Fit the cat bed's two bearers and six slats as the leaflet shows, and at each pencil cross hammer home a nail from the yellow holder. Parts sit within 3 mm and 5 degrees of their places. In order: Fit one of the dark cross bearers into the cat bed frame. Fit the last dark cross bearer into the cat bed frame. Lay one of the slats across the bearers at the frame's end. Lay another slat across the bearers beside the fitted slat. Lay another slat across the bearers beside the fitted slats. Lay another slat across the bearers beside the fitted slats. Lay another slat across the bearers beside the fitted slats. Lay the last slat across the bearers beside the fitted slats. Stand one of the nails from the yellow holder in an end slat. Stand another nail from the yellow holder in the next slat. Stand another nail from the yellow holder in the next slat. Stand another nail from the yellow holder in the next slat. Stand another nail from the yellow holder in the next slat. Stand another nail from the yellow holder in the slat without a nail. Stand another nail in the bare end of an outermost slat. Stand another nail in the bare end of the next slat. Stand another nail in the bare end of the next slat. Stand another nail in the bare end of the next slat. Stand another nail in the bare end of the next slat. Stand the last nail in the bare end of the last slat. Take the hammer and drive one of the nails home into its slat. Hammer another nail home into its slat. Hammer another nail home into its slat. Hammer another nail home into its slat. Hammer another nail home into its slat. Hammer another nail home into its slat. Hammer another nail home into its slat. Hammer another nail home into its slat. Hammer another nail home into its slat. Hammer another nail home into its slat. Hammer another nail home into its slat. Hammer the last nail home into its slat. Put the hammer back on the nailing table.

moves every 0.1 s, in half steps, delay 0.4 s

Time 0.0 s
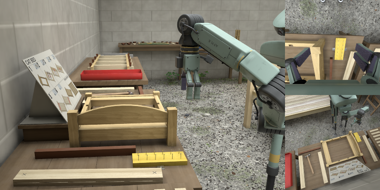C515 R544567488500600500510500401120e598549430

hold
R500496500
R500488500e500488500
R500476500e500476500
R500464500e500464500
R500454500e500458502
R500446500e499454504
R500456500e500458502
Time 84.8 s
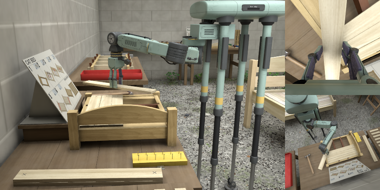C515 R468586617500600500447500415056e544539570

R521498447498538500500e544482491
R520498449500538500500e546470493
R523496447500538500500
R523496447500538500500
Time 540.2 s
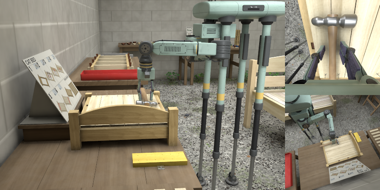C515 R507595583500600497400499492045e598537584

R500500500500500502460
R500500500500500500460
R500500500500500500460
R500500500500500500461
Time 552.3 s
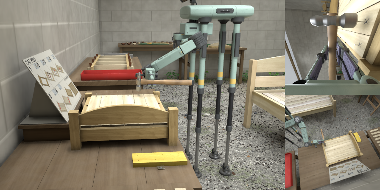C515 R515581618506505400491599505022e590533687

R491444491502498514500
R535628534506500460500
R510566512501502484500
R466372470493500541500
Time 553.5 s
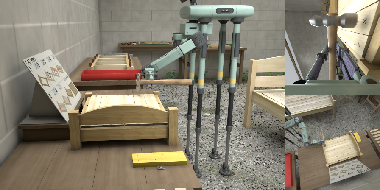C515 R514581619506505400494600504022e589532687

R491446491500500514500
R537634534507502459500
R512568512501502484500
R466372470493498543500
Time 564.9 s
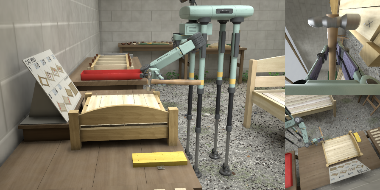C515 R533578621530507405488599504022e589534687

R586362493501504543500e631420539
R512482498502502500500e514488504
R415648511508500453500
R442594509502500472500
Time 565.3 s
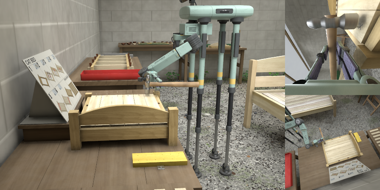C515 R527586622530506405496600505022e584536686

R551400496493500529500
R586364491496502536500
R495516503499500492500
R409658512504498452500
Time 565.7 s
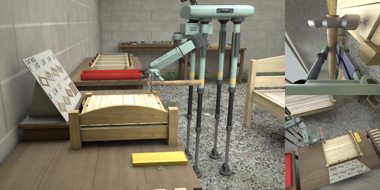C515 R526589622531505405500600506026e588534687

R459560506499500482500
R570368493494502540500e614428536
R574384494503504533500
R473556506503500480500
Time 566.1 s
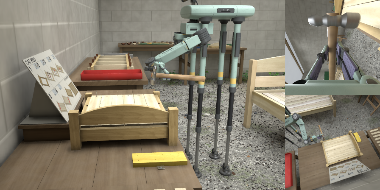C515 R532582622530509405493599507022e596528689

R409658512503498454500
R482520501497500495500
R580358493499504544500
R558412493499500522500
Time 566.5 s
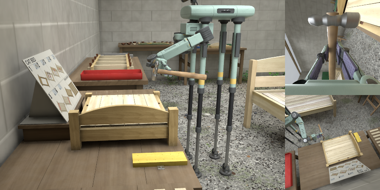C515 R537573622528511405484598507022e600526691

R450594508503498470500
R415646511503498456500
R502480500495500505500e512492504
R586348495501504545500e639408544
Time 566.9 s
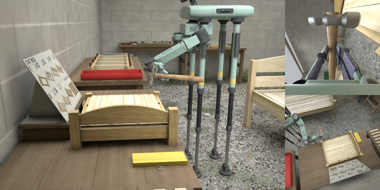C515 R537570621528510405481598505022e596528690

R540392504497502516500e565438525
R444524523502500472500e428512484
R418584521502500462500
R464556510
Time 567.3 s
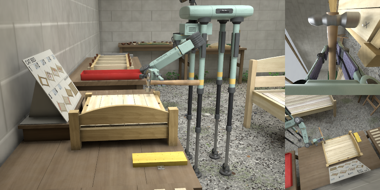C515 R532579621530508405489599505022e588533687

R501518504
hold
hold
hold
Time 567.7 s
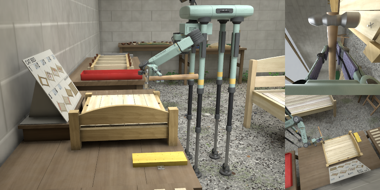C515 R526580624530507405500600507022e587529688

hold
hold
R555438484496506528500
R601394474492510547500
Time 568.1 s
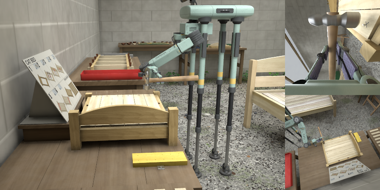C515 R527581625530507405499600507022e586531687

R553478482495508517500
R442636505502502462500
R413652512503500456500
R504484503497500506500e515494504
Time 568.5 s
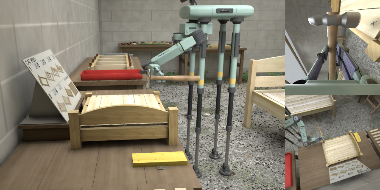C515 R533575623526509404488599506022e591528689

R588352494503504547500e643408553
R543430495501502516500e561452524
R438608508508502463500e408558469
R413648510507502457500
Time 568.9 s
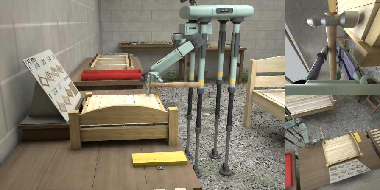C515 R528588622526503403498600503023e587534687

R508478501499500508500
R592352494501502547500
R541432496499502516500
R438610508506502462500
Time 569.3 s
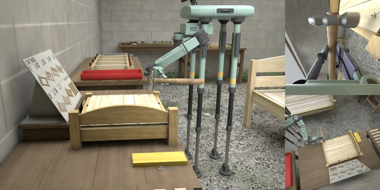C515 R530588622525507403498600507023e594530689

R413646510507502457500
R508480501497500506500e517492505
R590352494499502544500e638414550
R543432495499500516500
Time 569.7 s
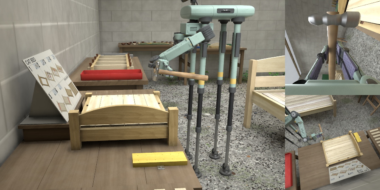C515 R537576622524509403486599506022e602523692

R438610508506500464500
R413646510507502457500
R506480501497502504500
R590352494501504545500
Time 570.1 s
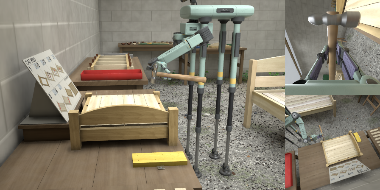C515 R540570621524508403480598503022e600525691

R543430497501500518500
R436612508508500463500e406570465
R407656512506502452500e372596453
R487518504499500494500e481510495
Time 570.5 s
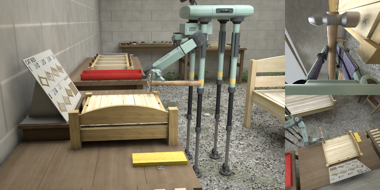C515 R534580622524507403489599504022e591532688

R567390499503504535500e607424537
R584360491500502540500e634422550
R508486499502502502500e526502504
R422642508505500454500e384592453
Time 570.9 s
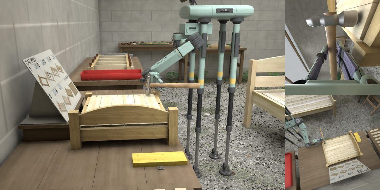C515 R528589622526503404499600503024e587534687

R415648511505500454500e377588456
R495500503498502500500e496496501
R569386499502504537500e618438535
R584358491499502542500
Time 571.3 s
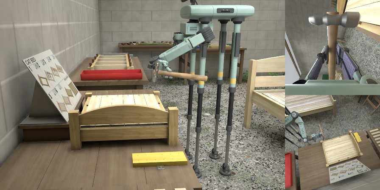C515 R536578622524509403487599506022e603525692

R506488499502502502500
R420644507505500454500
R421634510
R520454499496500514500e538476514
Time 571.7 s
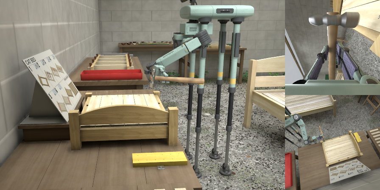C515 R537575622524508403484599504023e598530689

R590352496499502544500e636418548
R529458498499502508500
R423636510507502457500
R426624508504502462500
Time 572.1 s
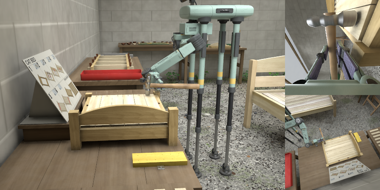C515 R528588622525506403497600505023e589537686

R529438498495500517500
R590352494499502544500
R523466498501500506500
R421642510507500455500e385584459
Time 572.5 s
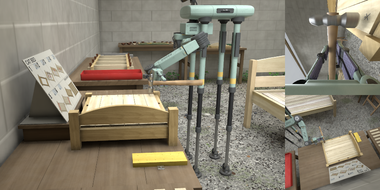C515 R529589622525506403499600506025e594534688

R428622509504502462500e402572464
R533434499495500519500e556466519
R592350494501504545500e636408550
R525460498501502506500
